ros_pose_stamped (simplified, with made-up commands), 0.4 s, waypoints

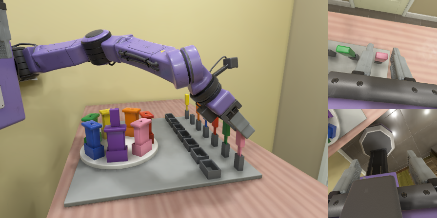R 335 -130 1177, 0 0 -100, 0 -100 0, 94. L 763 104 994, 66 25 -70, 35 -94 0, 35. Base. Camera 646 -385 1174, -14 95 -27, 99 14 -1
right_pose: {position: {x: 0.3348, y: -0.1299, z: 1.1768}, orientation: {x: -1.000, y: 0.000, z: 0.000, w: 0.000}}
right_gripper: {position: 0.0940}
left_pose: {position: {x: 0.7633, y: 0.1036, z: 0.9943}, orientation: {x: -0.908, y: -0.166, z: -0.378, w: 0.069}}
left_gripper: {position: 0.0355}
base: {forward: 0.0000, left: 0.0000, turn_left: 0.000}

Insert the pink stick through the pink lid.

right_pose: {position: {x: 0.3345, y: -0.1300, z: 1.1769}, orientation: {x: -1.000, y: 0.000, z: 0.000, w: 0.000}}
left_pose: {position: {x: 0.7629, y: 0.1036, z: 0.9829}, orientation: {x: -0.908, y: -0.166, z: -0.378, w: 0.069}}
base: {forward: 0.0002, left: 0.0000, turn_left: 0.000}
